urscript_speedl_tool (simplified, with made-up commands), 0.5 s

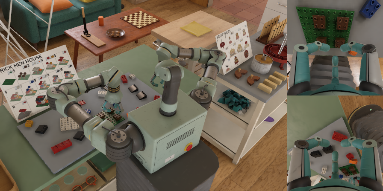R 157 1011 1271, 0 100 0, -29 0 -96, 32, tips 0 -24 133, 21 12 133, -20 12 132. L -102 1043 1077, 0 100 0, 24 0 97, 32, tips 0 24 132, 21 -12 133, -21 -12 132. Base. Camera 1965, 4 65 76, 100 -6 0

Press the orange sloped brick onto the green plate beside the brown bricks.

right: speedl(in_tool([-0.001, 0.000, 0.000, 0.00, 0.00, 0.00]), a=5)
right: rq_move(198)
right: set_thumb([0.000, 0.000, 0.000])
right: set_index([0.000, 0.000, 0.000])
right: set_middle([0.000, 0.000, 0.000])
left: speedl(in_tool([0.001, 0.000, 0.000, 0.00, 0.00, 0.00]), a=5)
left: rq_move(198)
left: set_thumb([0.000, 0.000, 0.000])
left: set_index([0.000, 0.000, 0.000])
left: set_middle([0.000, 0.000, 0.000])
set_base([0.005, -0.009, 0.210])
